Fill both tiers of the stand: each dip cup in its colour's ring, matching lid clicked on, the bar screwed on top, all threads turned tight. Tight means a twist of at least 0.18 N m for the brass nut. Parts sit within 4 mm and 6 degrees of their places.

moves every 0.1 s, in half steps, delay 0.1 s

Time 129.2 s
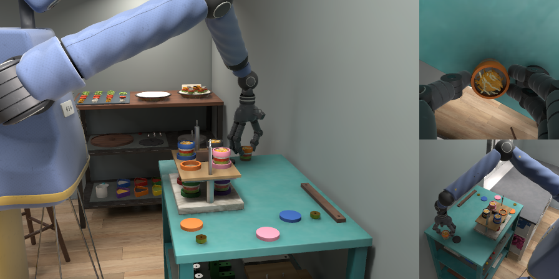C516 R535620643500600501422500438047t500465677i515534678m485535678e499483548

Rt500503499i500499500m500499500
Rt500506498i500497499m500496499
R497494501t500510497i500494498m500493498
R497480501t500510497i500493498
R495460496m500493499
R486440478t500509498m500493499
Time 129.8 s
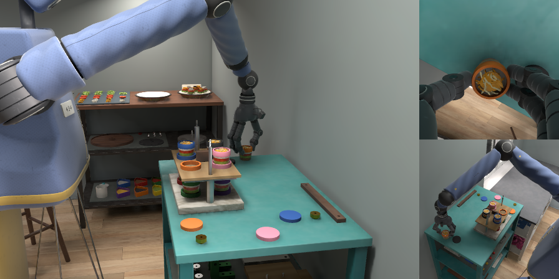C516 R535618643500600501422500438045t500467676i515533678m485534678e498481547

R476428458
R468426438500502500500
R463428428e488442424
R463428424e483442420
R462430426e482446422
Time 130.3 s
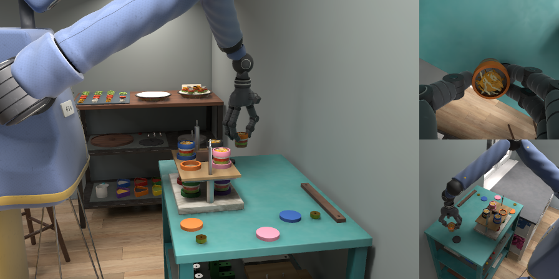C516 R528600629501600501421501438044t500467676i515533678m485534678e495465528

R461432428e480450421
R460432425499502502500e477452418
R457438422
R456444417
R455454415
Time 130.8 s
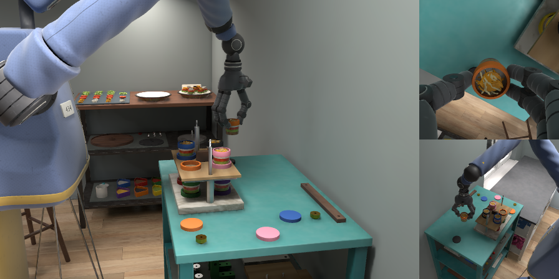C516 R517583608501600502421502439044t500467676i515533678m485534678e488452504

R454464412e475472413
R453474410497502501500e473478411
R451482407e476486409
R452490405e475492407
R451496407e475496407
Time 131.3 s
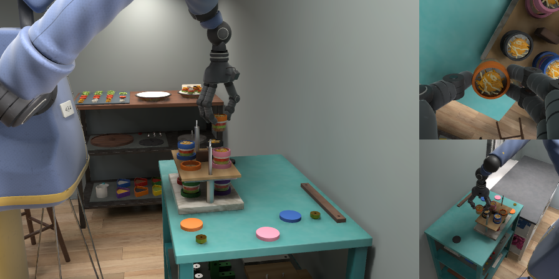C516 R505575583501600502420502439044t500467676i515533678m485534678e480446479

R449498407e473500406
R451498407499502502500e471502406
R451502407e468504407
R451510407e468510409
R456524418
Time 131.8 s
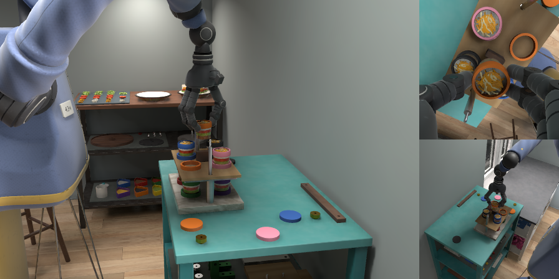C516 R493576558501600502420502440044t500467676i515533678m485534678e471446453

R464536433
R477542461
R490536486
R496520501
hold
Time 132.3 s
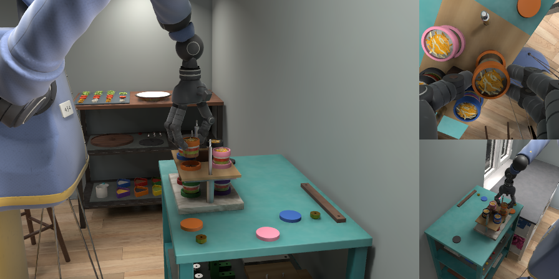C516 R487585545500600502420501440044t500467676i515533678m485534678e473452445

hold
hold
hold
R499498502
hold
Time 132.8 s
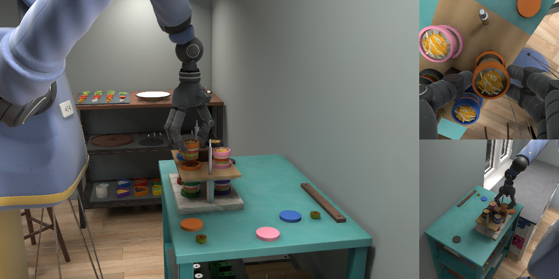C516 R486586545500600502420501440044t500467676i515533678m485534678e473452445

hold
hold
R499508502e505506504
R501520503497502501500e513508511
R501526504e520514511
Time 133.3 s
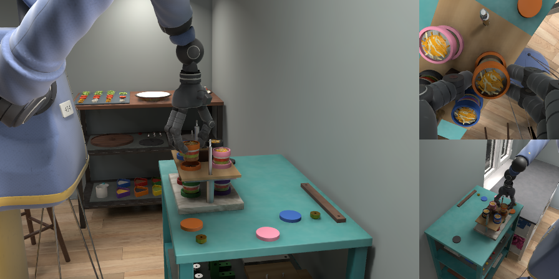C516 R487588545500600501420500441044t500467676i515533678m485534678e474452447

R499524504499500502500e518516504
R497520501
R497514501
hold
hold
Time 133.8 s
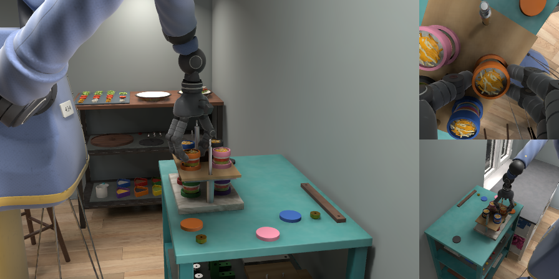C516 R487593545498600501420499441044t500467676i515533678m485534678e477455448

R497498501t500506499i500495499m500494499
R497496501t500502500i500498500m500498500
Rt500499500i500501500m500501500
Rt500498500i500502500m500502500
Rt500497500i500503500m500504500
Rt500496500i500504500m500504500
Rt500494500i500505500m500505500
Rm500503500
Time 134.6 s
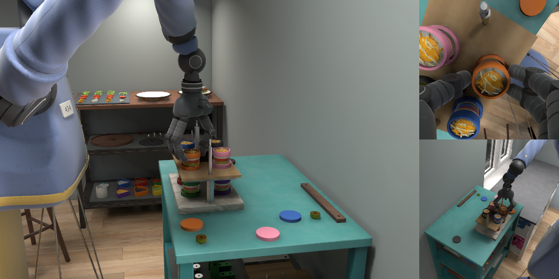C516 R487593545499600501420499441053t500462677i515537678m485538678e477455448

hold
R496496501
hold
hold
R497498503
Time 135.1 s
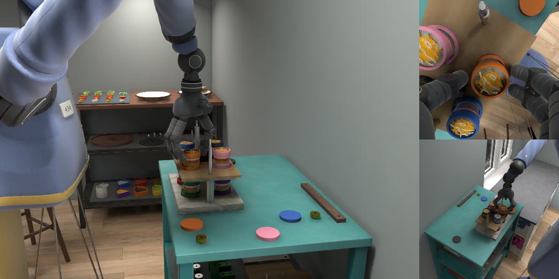C516 R487593545499600501420499441059t500458677i515540678m485540678e477455448

hold
R497490503
R497476501
R497466501
R497462501
R497472501
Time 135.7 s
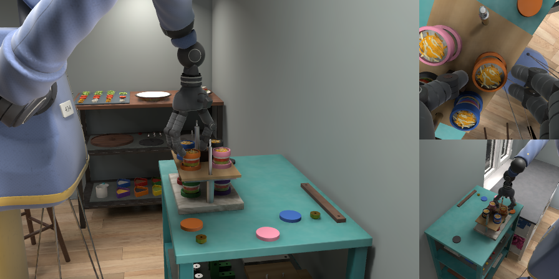C516 R487587545499600501420499441059t500458677i515540678m485540678e474452446

R499486504
hold
hold
hold
Rt500497501i500503501m500503501
Rt500485504i500515503m500515503
